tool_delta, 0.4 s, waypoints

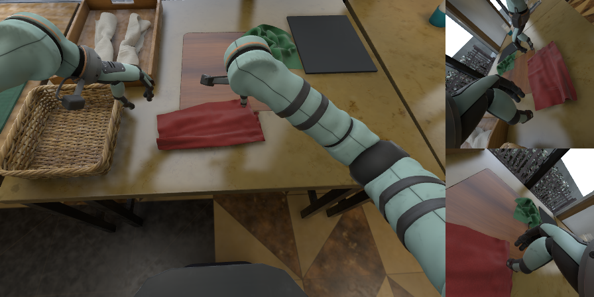R 66 421 380, 0 100 0, 31 0 95, 29, tips 13 19 104, 18 60 105, 3 60 105. L -182 382 332, 3 100 1, -79 4 -62, 28, tips 13 -19 104, 18 -60 105, 3 -59 105. Base. Head -3 46. Camera 482, 1 88 48, 100 -1 0

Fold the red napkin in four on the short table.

R518519515499500518499t500500500i500500500m500499500 L476504488505502541499t500500500i500500500m500500500 B500500500
